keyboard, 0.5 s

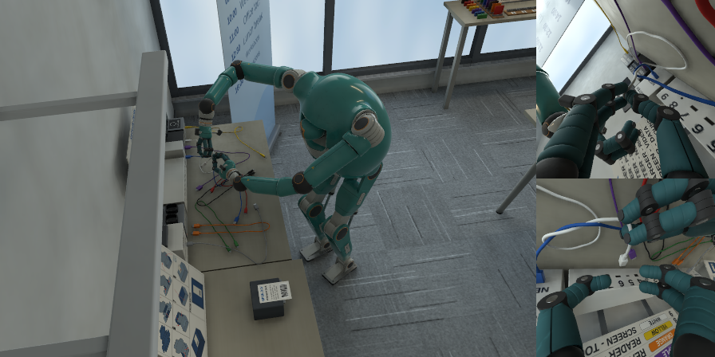R -372 1444 1687, -15 86 -49, 50 -36 -79, 34, tips 0 -26 129, 12 25 130, -12 25 131. L -315 1462 1696, -54 8 84, -61 65 -46, 0, tips 0 8 146, 12 -5 148, -12 -4 147. Base. Camera 2312, -3 69 73, 100 5 0

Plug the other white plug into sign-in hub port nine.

R> d11 f1 s1 k12 e4 l18 L> d12 r2 s7 k1 e6 j2
